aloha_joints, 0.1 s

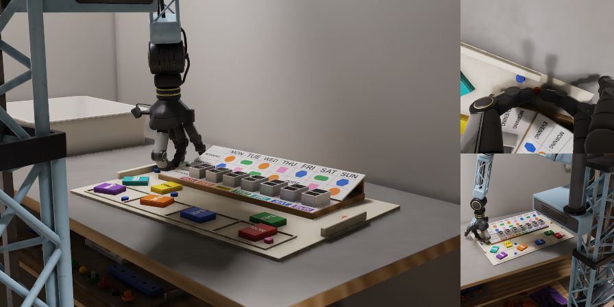R joints -25 68 3 97 -18 11 28, 647 303 817, 7 2 -100, 96 26 7, 9, tips 0 -17 158, 30 117 163, 0 14 160, -30 118 163. Torso joints 743. Camera -504 -773 1199, 77 60 -22, 61 -79 0
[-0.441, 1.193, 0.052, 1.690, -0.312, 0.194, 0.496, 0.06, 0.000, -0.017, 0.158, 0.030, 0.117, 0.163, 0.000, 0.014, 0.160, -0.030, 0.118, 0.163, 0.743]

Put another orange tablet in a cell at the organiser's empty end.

[-0.441, 1.193, 0.052, 1.690, -0.312, 0.194, 0.496, 0.00, 0.000, -0.016, 0.157, 0.030, 0.111, 0.167, 0.000, 0.010, 0.158, -0.030, 0.116, 0.164, 0.743]
